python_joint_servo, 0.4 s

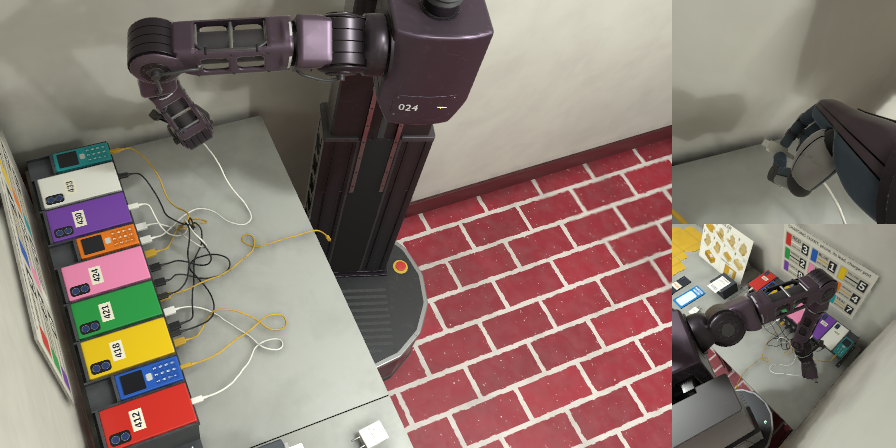R joints -37 93 -61 110 66 -40 -113, -87 -454 123, -19 -38 -91, -89 45 0, 2, tips 15 28 90, 15 48 92, 6 37 53, -8 36 47, -18 35 43. Torso joints 839. Base. Camera 976 -379 1450, -51 16 -84, 10 99 12
arm.servo_j([-0.642, 1.622, -1.067, 1.926, 1.147, -0.695, -1.970])
arm.gripper.move(0.002)
arm.move_thumb(0.015, 0.028, 0.090)
arm.move_index(0.015, 0.048, 0.092)
arm.move_middle(0.006, 0.037, 0.053)
arm.move_ring(-0.008, 0.036, 0.047)
arm.move_little(-0.018, 0.035, 0.043)
torso.move(0.839)
base.move(0.000, 0.000, 0.000)

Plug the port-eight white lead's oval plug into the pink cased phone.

arm.servo_j([-0.619, 1.647, -1.033, 2.082, 0.849, -0.915, -1.899])
arm.gripper.move(0.000)
arm.move_thumb(0.016, 0.033, 0.088)
arm.move_index(0.016, 0.042, 0.089)
arm.move_ring(-0.009, 0.036, 0.047)
base.move(0.000, 0.000, -0.001)
